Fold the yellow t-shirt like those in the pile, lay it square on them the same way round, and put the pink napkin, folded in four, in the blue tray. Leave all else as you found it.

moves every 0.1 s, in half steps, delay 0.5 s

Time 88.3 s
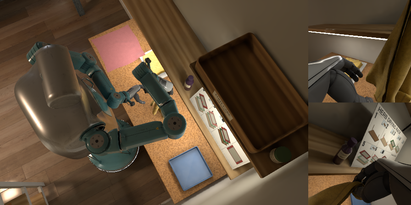C573 R514805361500600500596500471000t516545622i525554625m504555624e521753304 L488853370558580486477499403052t515487624i521420625m504420625e407820408

L501500494500492502500
L501500496
hold
hold
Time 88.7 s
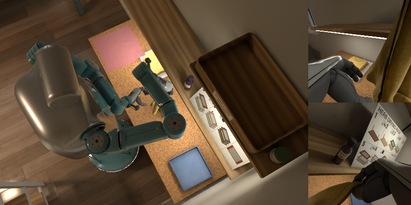C573 R514805361500600500596500471000t516545622i525554625m504555624e521753304 L489853367558581495491500400052t515487624i521420625m504420625e411821398

hold
L505504497m500499500
L511508494t500501500i500499500e511494494
L517510489e515492489
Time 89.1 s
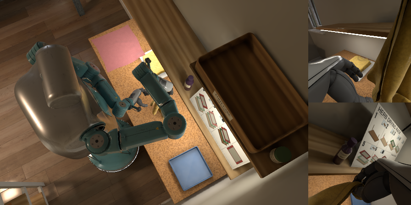C573 R514805361500600500596500471000t516545622i525554625m504555624e521753304 L489854366557582498496500400052t515487624i521420625m504420625e412821394

L517512489e515494487
L512508492e517492498
Le522486511
L502500500e521484515
L506506499
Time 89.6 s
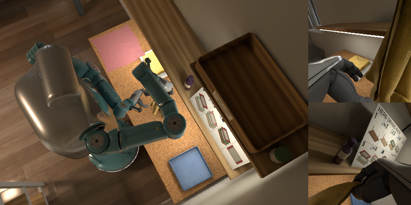C573 R514805361500600500596500471000t516545622i525554625m504555624e521753304 L491855365557582498496500400052t515487624i521420625m504419625e413820394

L513514495
L517516496
L515516499
L514518503
